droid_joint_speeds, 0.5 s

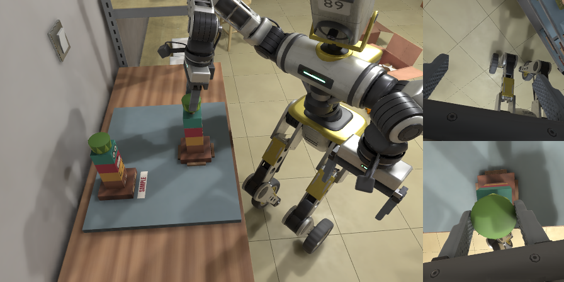R joints 141 35 -119 100 -62 87 84, 438 -174 237, 18 -10 -98, -50 -87 0, 52. L joints -21 132 37 104 -51 88 -145, 384 285 231, 0 0 -100, 0 -100 0, 110. Torso joints 333. Camera 812 348 742, -44 -53 -73, -75 66 -2

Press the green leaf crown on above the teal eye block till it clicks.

[-0.01, 0.01, -0.01, 0.02, -0.01, -0.02, 0.01, 0.62, 0.00, 0.00, 0.00, 0.00, 0.00, 0.00, 0.00, 0.00, 0.000]
